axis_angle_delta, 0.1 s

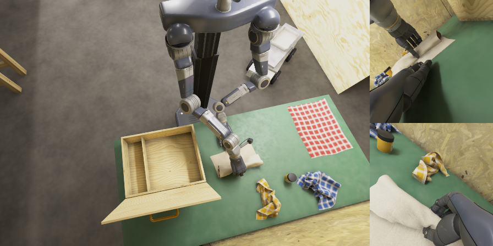R 640 10 871, 2 11 -99, 99 14 4, 18, tips 15 31 124, 21 62 124, 4 64 125, -13 61 122, -28 63 110. L 446 -12 805, 33 5 -94, -94 -6 -34, 30, tips 55 -103 75, 27 -144 97, 4 -154 102, -17 -145 98, -40 -123 85. Base. Camera 774 -347 2060, -38 9 -92, 23 97 0

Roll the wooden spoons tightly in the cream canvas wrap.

right position: 0.1 0.0 -0.2; rotation: -0.30 0.15 -0.94 0.1; gripper: 1.5; thumb: 0.0 0.2 0.0; index: 0.0 0.0 0.1; middle: 0.0 0.1 0.0; ring: 0.0 -0.2 0.0; little: 0.1 -0.1 0.0
left position: -0.1 0.0 -0.4; rotation: -0.02 1.00 -0.05 1.4; gripper: 1.5; thumb: 0.0 0.0 0.0; index: -0.1 0.4 0.4; middle: 0.1 0.6 0.7; ring: 0.0 0.0 0.0; little: 0.0 0.0 0.0
